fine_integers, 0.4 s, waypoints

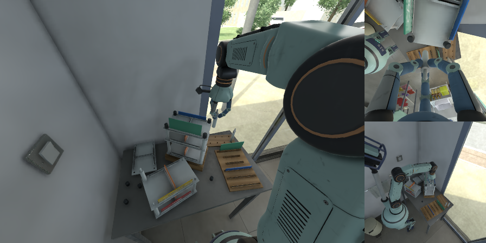R 428 -107 405, 1 -1 -100, 53 -85 1, 13, tips 0 -14 146, 12 7 146, -12 8 146. Base. Camera 52 183 747, 72 -24 -65, -31 -95 0
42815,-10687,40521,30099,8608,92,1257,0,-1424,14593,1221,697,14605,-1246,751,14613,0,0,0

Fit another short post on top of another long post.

38529,-2445,40843,29971,9391,8,22,0,-410,14157,5,-43,13895,-46,-49,13813,0,-2,0
